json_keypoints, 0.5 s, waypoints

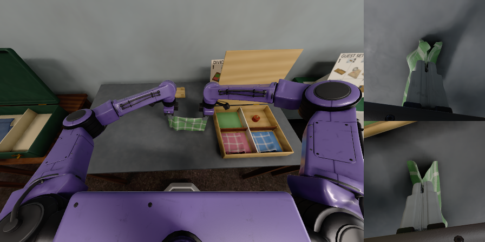R 520 -136 117, 0 0 -100, -100 5 0, 2. L 531 65 117, 0 0 -100, 100 -5 0, 2. Base. Head 0 57. Camera 120 0 709, 54 0 -84, 0 -100 0
{"right": {"points": [520.4, -136.2, 236.5, 530.9, -136.5, 116.5, 509.0, -135.5, 116.6]}, "left": {"points": [531.6, 64.5, 236.5, 542.3, 64.3, 116.5, 520.1, 65.4, 116.6]}, "base": [0.0, 0.0, 0.000], "head": [-0.001, 1.001]}

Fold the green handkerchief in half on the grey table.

{"right": {"points": [525.2, -133.5, 244.3, 535.1, -133.7, 124.3, 514.9, -132.7, 124.3]}, "left": {"points": [536.0, 65.9, 245.1, 546.2, 65.8, 125.1, 526.2, 66.8, 125.1]}, "head": [-0.001, 1.000]}
